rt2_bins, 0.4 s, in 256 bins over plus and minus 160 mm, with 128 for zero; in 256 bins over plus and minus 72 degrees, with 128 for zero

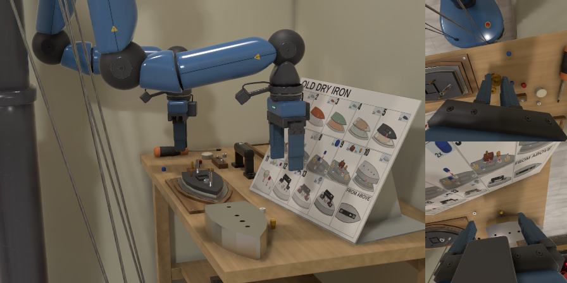R 420 -300 942, 0 0 -100, 0 -100 0, 94. L 304 175 879, 0 1 -100, 35 94 1, 22. Base. Camera -77 -1615 1296, 25 94 -22, 97 -26 -3

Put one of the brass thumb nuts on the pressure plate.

0 128 128 128 128 128 128 0 131 66 153 128 128 157 254 128 128 128
